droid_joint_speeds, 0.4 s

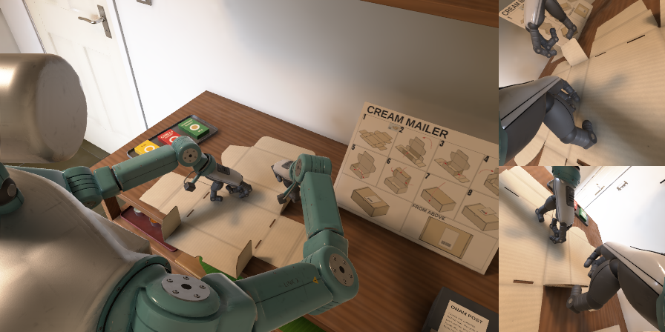R joints 56 23 -52 67 65 -51 -34, 610 -116 70, 17 1 -98, 54 84 10, 28, tips 16 18 106, 16 78 108, 6 44 74. L joints 44 7 -39 64 43 -58 -24, 557 37 -1, 0 0 -100, -63 78 0, 29, tips 15 -16 107, 16 -78 107, 6 -44 74. Torso joints 373. Base. Camera -75 -425 847, 63 39 -68, 50 -86 -3

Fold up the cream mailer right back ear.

[-0.05, -0.25, -0.09, -0.03, -0.64, 0.10, 0.75, 0.69, 0.001, -0.003, 0.000, 0.000, 0.000, 0.000, 0.000, 0.000, 0.000, 0.00, 0.00, 0.00, 0.01, -0.01, 0.00, 0.01, 0.69, 0.000, 0.000, 0.000, 0.000, 0.000, 0.000, 0.000, 0.000, 0.000, 0.000, 0.000, 0.000, 0.000]
